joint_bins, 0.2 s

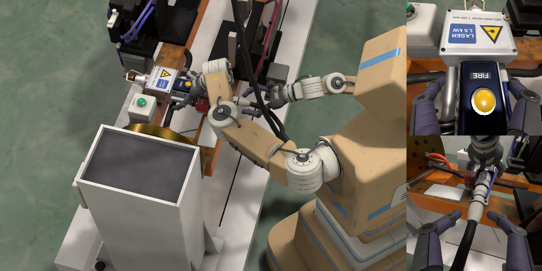R joints 45 -7 -60 74 -16 -34 123, 486 186 46, 51 73 -46, 84 -55 6, 47, tips 0 -32 146, 0 32 146. L joints 80 20 -76 50 -60 -53 -122, 646 353 28, 52 42 -74, 70 -71 9, 104, tips 0 61 146, 0 -60 147. Torso joints 327. Camera -548 838 1780, 48 -23 -85, -48 -88 -4

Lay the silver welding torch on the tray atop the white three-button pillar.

128 128 128 128 128 128 128 91 128 130 128 128 126 128 128 128 128 128 128 128 128 206 128 126 128 128 130 128 128
